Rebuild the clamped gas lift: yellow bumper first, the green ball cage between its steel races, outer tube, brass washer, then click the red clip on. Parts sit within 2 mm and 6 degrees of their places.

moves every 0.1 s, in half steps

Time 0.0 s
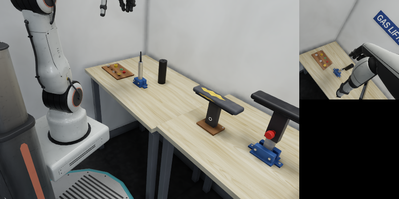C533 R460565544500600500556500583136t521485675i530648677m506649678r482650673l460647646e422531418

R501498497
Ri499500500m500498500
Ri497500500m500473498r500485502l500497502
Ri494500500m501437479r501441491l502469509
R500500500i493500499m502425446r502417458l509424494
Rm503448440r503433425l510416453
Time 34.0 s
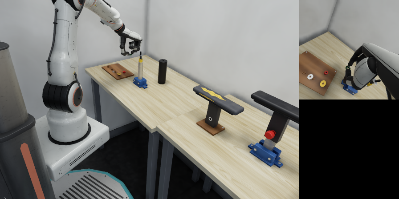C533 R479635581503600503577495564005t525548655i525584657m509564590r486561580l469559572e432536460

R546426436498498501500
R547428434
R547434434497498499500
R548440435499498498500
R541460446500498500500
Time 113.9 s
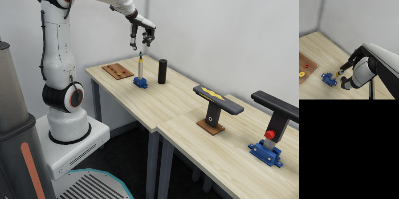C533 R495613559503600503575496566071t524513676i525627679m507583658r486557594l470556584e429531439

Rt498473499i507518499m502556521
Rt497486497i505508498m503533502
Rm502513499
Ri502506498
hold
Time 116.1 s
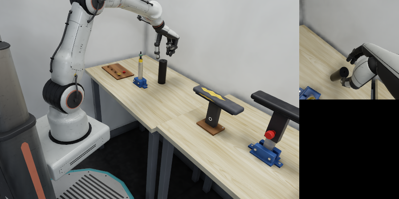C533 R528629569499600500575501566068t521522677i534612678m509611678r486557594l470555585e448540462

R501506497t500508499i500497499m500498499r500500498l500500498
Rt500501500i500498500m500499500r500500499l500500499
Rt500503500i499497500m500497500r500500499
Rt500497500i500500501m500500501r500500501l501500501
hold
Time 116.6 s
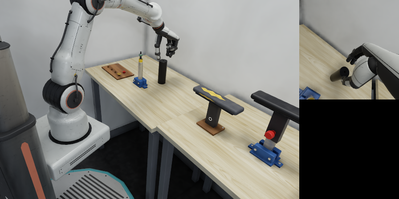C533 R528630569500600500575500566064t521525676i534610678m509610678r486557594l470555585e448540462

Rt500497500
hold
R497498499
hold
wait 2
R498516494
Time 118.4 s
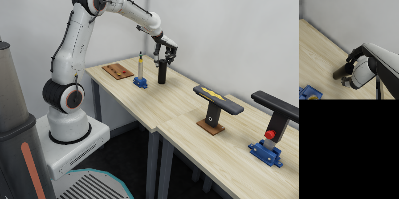C533 R527641568500600500575500566065t521523676i534609678m509610678r486557594l470555585e449541464

Rm500495500
Rt500504500i500496500m500496500
Rt500504500i500496500m500496500
Ri500496500m500495500
Rt500504500i500496500m500496500
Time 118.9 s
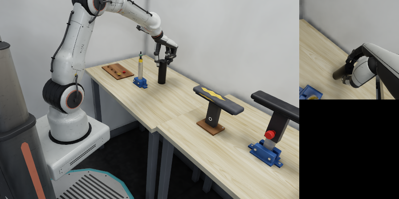C533 R527641568500600500575500566050t521530676i534601678m509601678r486557594l470555585e449541464

Rt500504500i500497500m500496500
Rt500504500i500496500m500495500
Rt500499500m500501500
Rt500504499i500499500m500498499
Rt501515497i499495499m500493498r500501497l500500497
Rt502525494i498490497m500488496r500500496l501500496
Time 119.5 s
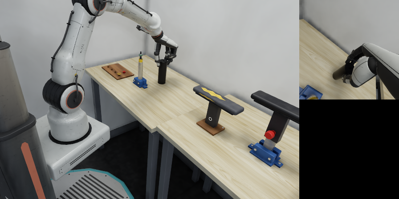C533 R527641568500600500575500566043t522534676i534598678m509599678r486557593l470556584e449541464

Rt502527493i498488497m499487496r500500496
Ri499488497m499486495r500500496l501501496
Rr500500496
Rm500487496r500500496l501501497
Rr500501496l500501497
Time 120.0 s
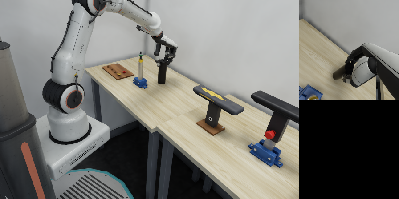C533 R527641568500600500575500566041t522535676i534597677m508598677r486557586l470557578e449541464

hold
Rr499501496l500501497
R499490498
R499480498r499501497l500501497
R500460500
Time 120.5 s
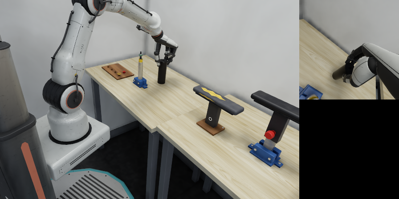C533 R527640568500600500575500566041t521535676i534597677m508598678r486558581l469558573e449541464

R499442498r500502498l500501499
R497420497
R495408497
R489396497
R481392494
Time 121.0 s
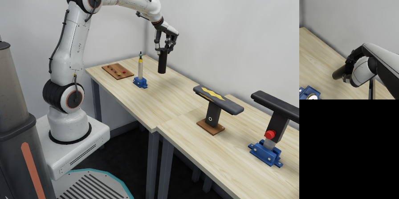C533 R526620568500600500575500566041t521535676i534597677m508598678r486560580l469559572e445538459

R474390492
R467392490
R458400489
R449406486
R437418483
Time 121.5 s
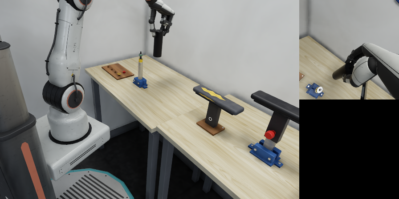C533 R516594565501600501575499566041t521535676i534597677m508598678r486560580l469559572e439534452

R428428480
R421444478
R421460478
R435482484
R456494487
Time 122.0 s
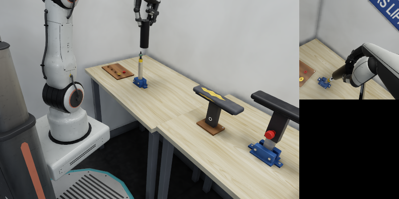C533 R497581561501600501575499566041t521535676i534597677m508598678r486560580l469559572e431531442

R476504491
R490502495
R495500497
hold
hold
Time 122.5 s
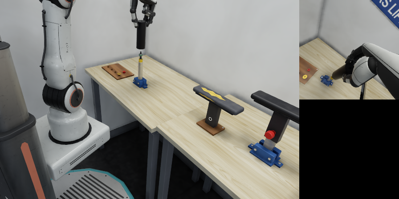C533 R493583560500600500575500566041t521535676i534597677m508598678r486560580l469559572e430531440

hold
R501506496
R501518496497500499500
R501528496
R499532498
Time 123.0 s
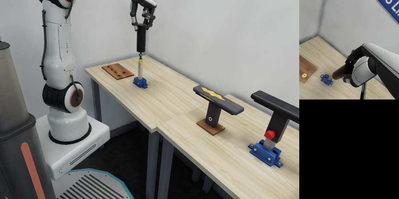C533 R494588559501600499575500566041t521535676i534597677m508598678r486560580l469559572e430531441

R499536498
R499540498
R499540496
R499540496
R499532498
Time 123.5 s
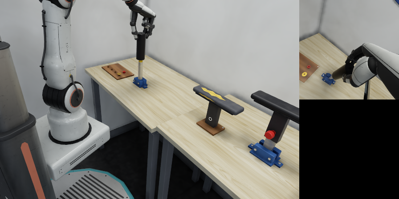C533 R493600560501600499575501566041t521535676i534597677m508598678r486560580l469559572e430531440

R501526497
R501518497
R499516496
R499520496
R499528496
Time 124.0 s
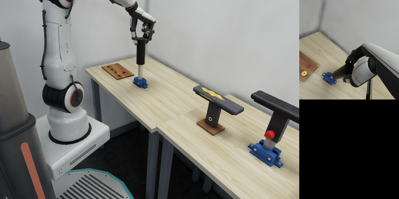C533 R493607560501600499575500566041t521535676i534597677m508598678r486560580l469559572e430531441

R499540498
R499546498
R499548498
R499544496
R499536496
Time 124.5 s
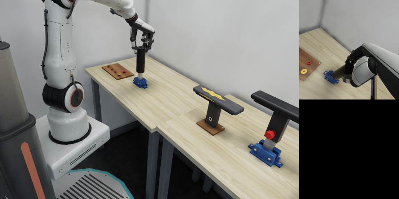C533 R493621560501600499575500566041t521535676i534597677m508598678r486560580l469559572e431532443

R499526498
R501518497
R501512496
R499510496
R499510498
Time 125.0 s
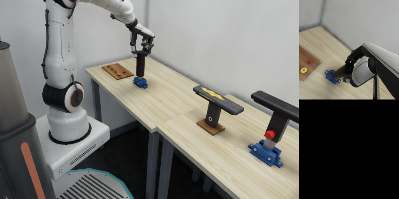C533 R493626560501600499575500566041t521535676i534597677m508598678r486560580l469559572e431532444

R499512498
R501508497
R499504498
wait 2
R499496498
hold
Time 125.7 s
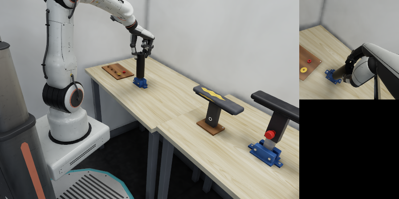C533 R493628560501600499575500566041t521535676i533597677m508598678r486560579l469559572e432532445

Ri497487497r499501499
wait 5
Rt503525494i499488497r500501500
R499498498t501512498i499494499m500494498r501500500l499500500
Rt500499500i499500500m500500501
Ri500501500m500501500
Rt500499500i500502500m500502500
Rt500499500i500502500r499500500l501500500
Rt500497500i500503500m500503500
Rt500493500i500507500m500508500r500497504l502498505
Rt500494500m500507500r500497509l501499505
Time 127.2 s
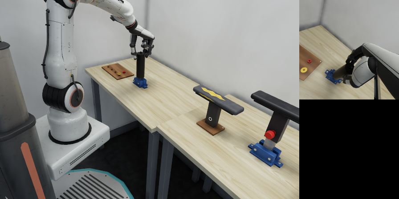C533 R493628560501600499575500566053t521529676i533603678m508604678r486559581l468559574e432532445

Rr500499506l501499504
Rm501500499r500500503l501497505
R501496497r500500503l501497505
R501490496l501498504
R501478496r500500503l501500503
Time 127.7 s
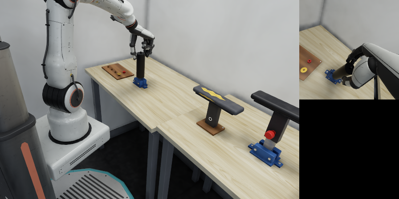C533 R493627560501600499575500566060t521526676i533606678m509607677r486557589l470555582e431532445

R499464498i501501500r500500503
R499454498r500500503l500501502
R499448498r500500503
R501452497
R501464497
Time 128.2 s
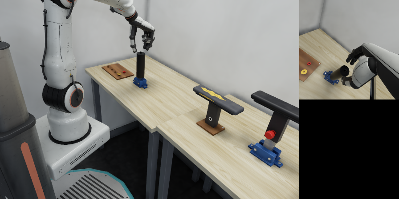C533 R493616559501600499575500566060t521525676i534607678m509607677r486557594l470556585e430531442

R499478498
hold
hold
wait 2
Rm500500501
Rt500499501i499503501m499499500
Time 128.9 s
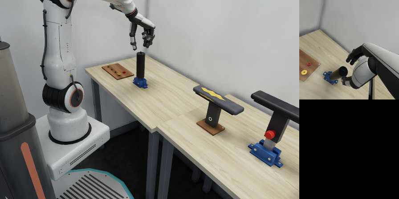C533 R493613559501600499575500566061t521525676i534607678m509607678r486557594l470556585e430531442

Rt500489502i497514503m498484492
Rt500475502i493525502m498464468
Rt501467499i491532498m500459441
Rt501472496i492525495m501475446
Ri495513496m501493471
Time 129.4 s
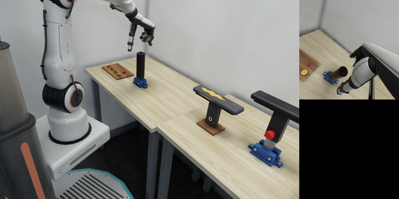C533 R493613559501600499575500566093t522488676i523644678m508561614r486557594l470556585e430531442

Rm501498491
Rt500498500m501501494
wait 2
Rm500500499
hold
Ri499499500
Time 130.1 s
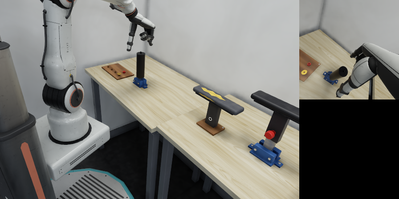C533 R493613559501600499575500566098t522484675i522645677m509562606r486557594l470556585e430531442

R494500502t500506502i499494501
R486504509502500499500t500511501i500489500
R474510517t500513501i500493499
R461516523t500511500i500495498
R448524532502500499500t500511500i500493499
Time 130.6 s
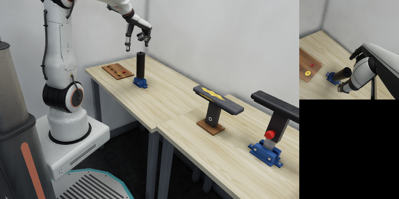C533 R488616563501600500575500566076t522499677i521631678m509562606r486557594l470556585e430532443

R439536539t500511500i500488500
R436546541502500499500t500511500i500487500
R437554540504500499500t500510500i500487498
R441560537504500499500t500510500i500488490
R448568532t500509497i501488482
